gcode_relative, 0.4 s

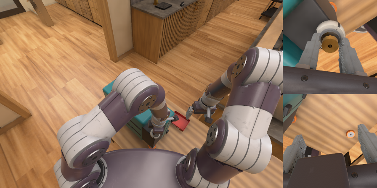R 344 -309 389, -1 0 -100, 0 -100 0, 94. L 281 -81 330, 0 1 -100, -100 0 0, 35. Base. Camera 16 -2 1040, 60 0 -80, 0 -100 0

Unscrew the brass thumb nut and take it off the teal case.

T2 G91 G1 X0.0 Y0.0 Z0.5 A-0.2 B0.0 C-47.0 S35.1
